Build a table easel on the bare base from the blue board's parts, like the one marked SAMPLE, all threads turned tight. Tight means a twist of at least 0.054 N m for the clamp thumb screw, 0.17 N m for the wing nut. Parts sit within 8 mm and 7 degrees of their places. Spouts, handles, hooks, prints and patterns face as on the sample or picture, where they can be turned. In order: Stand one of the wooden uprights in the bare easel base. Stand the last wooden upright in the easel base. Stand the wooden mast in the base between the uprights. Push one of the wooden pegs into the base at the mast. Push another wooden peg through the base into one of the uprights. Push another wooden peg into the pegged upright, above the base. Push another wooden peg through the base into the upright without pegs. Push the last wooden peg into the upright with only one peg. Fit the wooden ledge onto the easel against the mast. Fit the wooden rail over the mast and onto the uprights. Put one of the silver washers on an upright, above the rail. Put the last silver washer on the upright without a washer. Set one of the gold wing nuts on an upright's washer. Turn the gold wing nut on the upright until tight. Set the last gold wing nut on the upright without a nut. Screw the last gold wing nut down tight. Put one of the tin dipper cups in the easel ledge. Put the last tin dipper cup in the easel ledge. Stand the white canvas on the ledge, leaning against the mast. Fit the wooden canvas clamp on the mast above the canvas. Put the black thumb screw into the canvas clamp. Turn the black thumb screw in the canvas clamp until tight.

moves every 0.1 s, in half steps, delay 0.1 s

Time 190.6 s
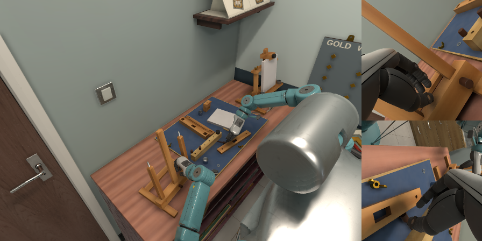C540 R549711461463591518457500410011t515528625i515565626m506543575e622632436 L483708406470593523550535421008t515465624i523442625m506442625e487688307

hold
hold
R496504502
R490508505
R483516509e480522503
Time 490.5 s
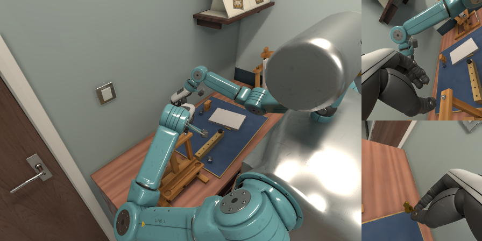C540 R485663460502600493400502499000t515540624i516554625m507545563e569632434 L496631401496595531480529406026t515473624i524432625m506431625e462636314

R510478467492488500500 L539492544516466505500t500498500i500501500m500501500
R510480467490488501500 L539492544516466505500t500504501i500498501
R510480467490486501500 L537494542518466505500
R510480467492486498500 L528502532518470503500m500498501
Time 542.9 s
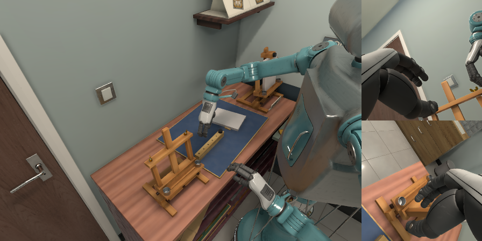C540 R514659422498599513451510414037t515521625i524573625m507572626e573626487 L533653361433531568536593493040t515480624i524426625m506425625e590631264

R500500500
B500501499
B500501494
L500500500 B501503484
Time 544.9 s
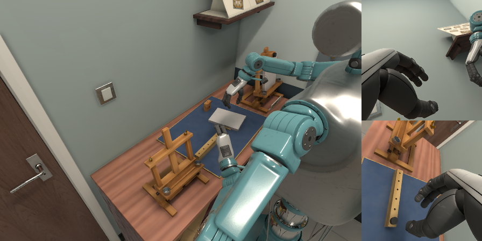C540 R553658470507599511406510467037t515521625i524573625m507572626e639626481 L527653412493531595523593471040t515480624i524426625m506425625e509632299

B500503483
hold
hold
hold
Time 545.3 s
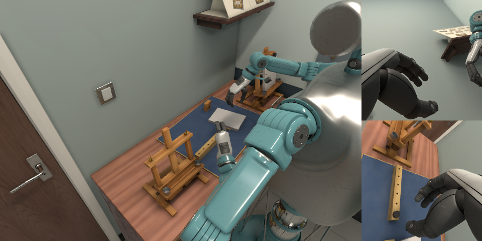C540 R557658472507599511405510471037t515521625i524573625m507572626e645626478 L528653414498531595521593470040t515480624i524426625m506425625e503632304

hold
hold
R500504500 L500504500
R500516500e498522498 L500516500e496514504
R500532500e496542500 L500530500e492528506
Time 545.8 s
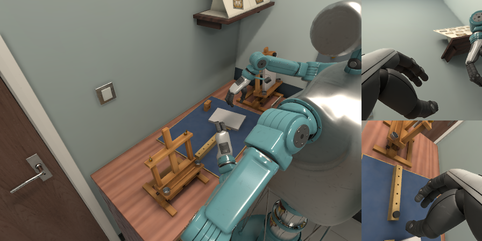C540 R557659472507599511405510471037t515521625i524573625m507572626e644626479 L528654414497531595521593470040t515480624i524426625m506425625e503632304

R500544500e496554500 L498542502e492538506
R500552500e498556500 L498550502e496542506
R500552500e498554500 L500552500e496542506
R500546500e498550502 L502546500e496540504
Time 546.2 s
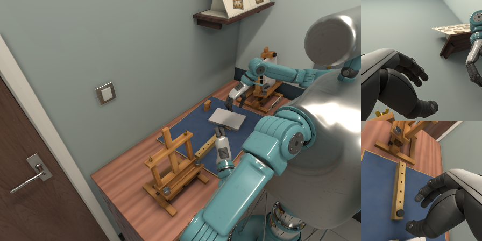C540 R557668472507599511405510471037t515521625i524573625m507572626e644636478 L528662415497532595521593470040t515480624i524426625m506425625e502639306

R500540500e498546504 L500542500e494538504
R500542500e496546506 L500540500e494538504
R500542502e496548506 L500540500e494538504
R500542502e496550504 L500544500e494538504
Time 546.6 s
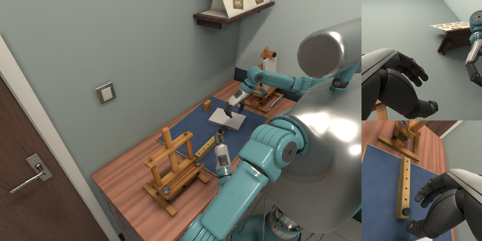C540 R557677472507599511405510471037t515521625i524573625m507572626e644647479 L528672415497531595521593470040t515480624i524426625m506425625e501648307

R500542500e496548504 L500542500e494538504
R500540498e496546506 L500540500e494536504
R500538500e496546506 L500538500e492536504
R500540500e496546506 L500540500e492536506
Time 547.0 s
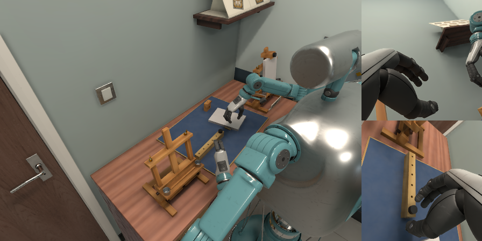C540 R557686472507599511405510471037t515521625i524573625m507572626e643657480 L528681415497532595521593470040t515480624i524426625m506425625e500656308

R500536500e496544508 L500536500e492534506
R500524500e495540510 L500526500e488530505
R500510500e494526506 Le492516502
L500502500
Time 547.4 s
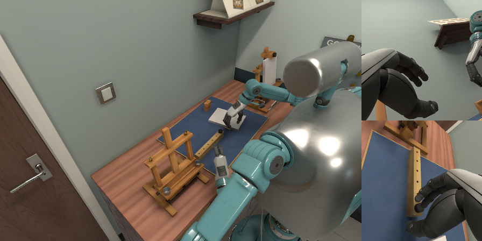C540 R557693472507599511405510471037t515521625i524573625m507572626e642666482 L528688415497531595521593470040t515480624i524426625m506425625e498663309

hold
hold
hold
R505504514500504498500t500499500i500501500m500501500 L501500516496498500500
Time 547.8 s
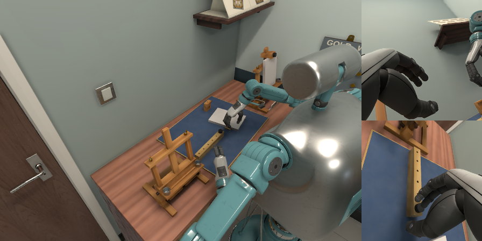C540 R557693472507599511405510471037t515521625i524573625m507572626e642667482 L528688414497531595521593470040t515480624i524426625m506425625e498664309

R508504532500510498500t500498500i500502500m500502500 L502498534492496498500
R516504561498520496500 L504496562486494499500
R521506587498528494500 L505494588482492499500
R524506603498534494500 L506490604478490497500e541584552
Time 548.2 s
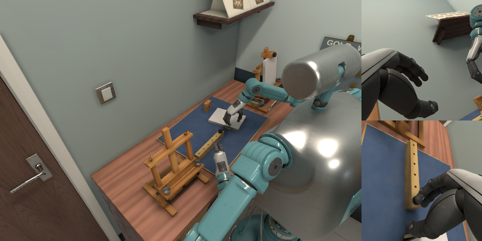C540 R558694478510599510403512478039t515520625i524574625m507574626e644667483 L528688422495537593523591465040t515480624i524426625m506425625e500669311

R524506607498536494500 L507488610476488497500e541586576
R527506609498536492500 L507488610476490497500e530578600
R526508607498536492500 L507488612476490497500e517564623
R526510607498536492500 L507490614476490495500e512550640
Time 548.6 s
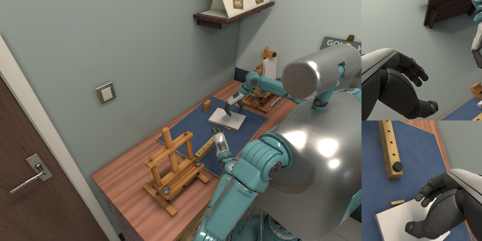C540 R564695500516599504401516503040t515519625i524575625m507574626e647663485 L529687444488551585528584453040t515480624i524426625m506425625e508686326

R524508607498534492500 L509492614476490497500e513532647
R524516599498534494500 L509494612474490498500e517518647
R523524587498536494500 L509498610474490498500e525504643
R522540567498536496500 L516514603474490498500e536496628
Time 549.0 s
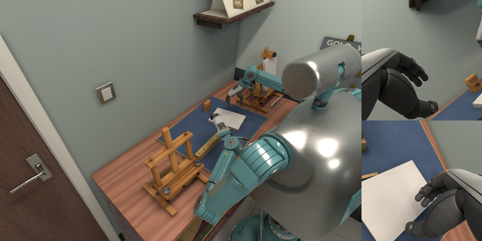C540 R570697522522598496406522527040t515519625i524575625m507574626e644659487 L531685467484565574533574442040t515480624i524426625m506425625e512694356

R519548549496532496500 L524534593474490500500e545492610
R512544529496524498500 L531554584472492500500e552490595
R507530518498516500500 L533566580472492500500e555486587
L533570576474492500500e557480581
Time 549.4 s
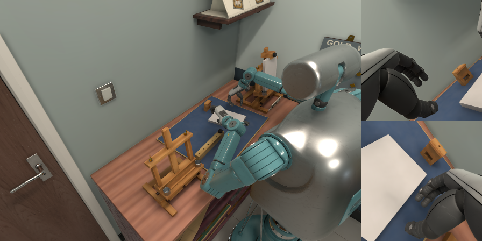C540 R574706533523597487416526547040t515519625i524575625m507574626e641659487 L536692487480578559538562431040t515480624i524426625m506425625e521693380

R500504502 L532566570476492499500e545470577
L525550553480494499500e522466565
L512532533488496501500e505470546
L505516514494498500500e499482522
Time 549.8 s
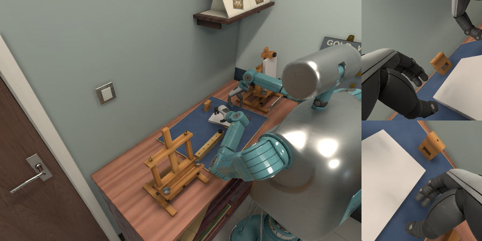C540 R574708534522597486417526550040t515519625i524575625m507574626e641659486 L542705501478587544542549424040t515480624i524426625m506425625e530687396

hold
L500502500
hold
R500502500
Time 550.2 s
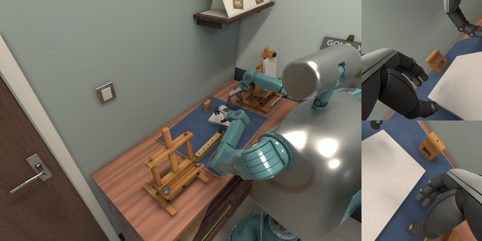C540 R574708534522597486417526550040t515519625i524575625m507574626e641659486 L543707503477588541543547423040t515480624i524426625m506425625e530685399

R500508500 L500506500
R500514498 L500514500e492496502
R498526498500502498500 L498526502e486492505
R496532498 L496534504e492496502
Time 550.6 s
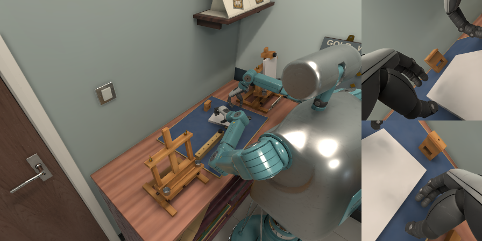C540 R574709534522597486417526550040t515519625i524575625m507574626e641660486 L543708503477588541542547423040t515480624i524426625m506425625e529684399

R498532498 L500532504500500498500e498498502
R500526498 L502524502e496498502
R500522498 L502518502e494494502
R498518498 L500518500e496494504
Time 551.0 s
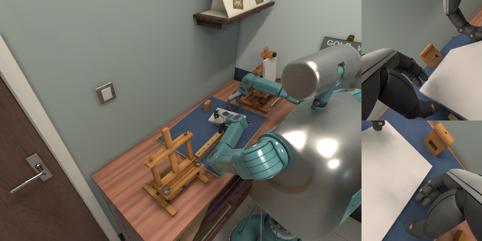C540 R574716534523596486418527550040t515519625i524575625m507574626e639662485 L543715503478588541543547423040t515480624i524426625m506425625e528683400

R498510496 L500510504e496492506
R498504494 L502504506e497490510
R496500496 L504502506e497490510
R498500496 L504502504e496490508
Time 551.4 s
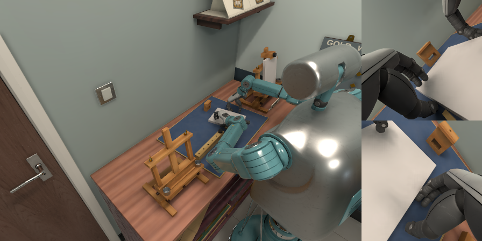C540 R573718533522596486418526550040t515519625i524575625m507574626e639663484 L543717504478588541543547423040t514480624i524426625m506425625e527682401

R498500496 L502502504t502501500e498494506
R498502496 Lt503501500
Lt504500500
R498500498500498500500
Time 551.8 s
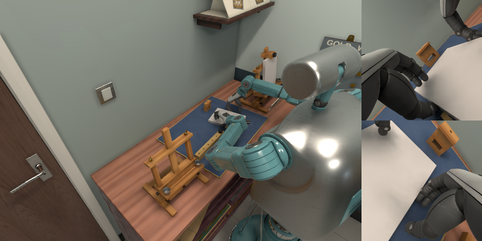C540 R573718532522596486418526551040t515519625i524574625m507574626e639663484 L543717504478589541543547423040t513481624i524426625m506425625e526680403

L502502502t505500501
Ri500499500
L502500502t506500501
R500494498 L502496502
R500484498i501500500 L502486502t506500500
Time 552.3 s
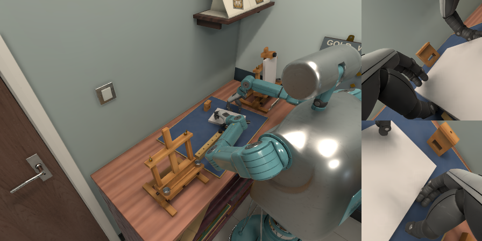C540 R573718532523597487418526550040t515519625i523574625m507574626e639663484 L543717504478589541543546422040t513481625i524426625m506425625e526680403

R498468500 L502468502t506499500
R498454500 L502452502
R500442498502500502500 L504442502504500502500t505496500
R506434498506500506500i501501500 L508434502506500504500
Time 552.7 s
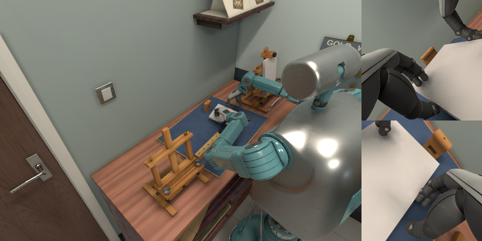C540 R573711532523597487418526550040t515519625i523574625m507574626e640661485 L543710504478588541543547423043t516484625i524426625m506425625e525679403

R516418495513500513500 L516418501515502511500t504495499e491484511
R524402495521502519500i502501500 L526404500523502519500e495482514
R530394492527502522500 L532398498529502524500t503495499e501484516
R532390492528500524500 L534396498531502524500t503495499e501482518
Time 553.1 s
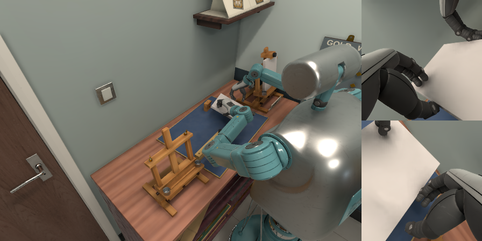C540 R577693532513599499417511554040t515519625i524574625m507574626e650659487 L547692505470580551536559428042t516482624i524426625m506425625e523677405

R533390490528500524500 L532396500531502524500e492460531
R533392490528500524500 L532396500529502524500t503495500e484436541
R532392492530502526500 L532394498529502524500e485424545
R532394492530502526500 L534396498531502524500t504495500e494434538
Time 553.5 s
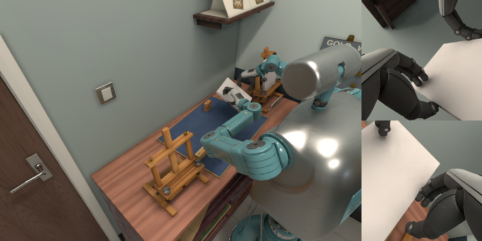C540 R583670532495598520418485555040t515519625i524574625m507574626e666656486 L552670505458561567523579443041t515481624i524426625m506425625e521669411

R531394490529500524500 L532396500531502524500e504452530
R531394490528500524500 L532396500531504524500e510460525
R531396490528500524500 L532396500531504524500e509458523
R532396492529500524500i500500501 L532396500531502524500e511456521
